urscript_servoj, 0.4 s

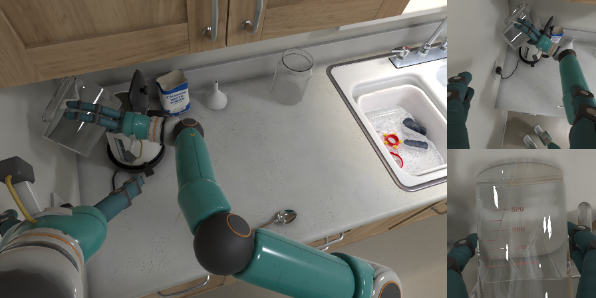R joints 146 12 142 91 157 77 44, 745 -260 300, 93 37 7, -18 28 94, 108, tips 0 -65 145, 12 60 147, -12 61 147. L joints 155 34 -64 47 -77 94 -71, 510 -73 508, 49 -42 -76, -64 -77 1, 126, tips 0 76 146, 12 -74 147, -12 -74 147. Torso joints 427. Camera 302 -31 882, 20 -46 -86, -88 -47 4
servoj([2.5537, 0.2021, 2.4704, 1.5875, 2.7320, 1.3363, 0.7642]) # right
rq_move(36) # right
set_thumb([0.000, -0.065, 0.145]) # right
set_index([0.012, 0.060, 0.147]) # right
set_middle([-0.012, 0.061, 0.147]) # right
servoj([2.7104, 0.5861, -1.1126, 0.8130, -1.3462, 1.6432, -1.2387]) # left
rq_move(0) # left
set_thumb([0.000, 0.076, 0.146]) # left
set_index([0.012, -0.074, 0.147]) # left
set_middle([-0.012, -0.074, 0.147]) # left
set_torso([0.427])

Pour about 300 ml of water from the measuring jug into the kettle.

servoj([2.5587, 0.2115, 2.4795, 1.5854, 2.7366, 1.3367, 0.7820]) # right
rq_move(66) # right
set_thumb([0.000, -0.034, 0.147]) # right
set_index([0.012, 0.033, 0.148]) # right
set_middle([-0.012, 0.035, 0.148]) # right
servoj([2.7101, 0.5874, -1.1123, 0.8157, -1.3459, 1.6431, -1.2372]) # left
set_middle([-0.012, -0.073, 0.147]) # left
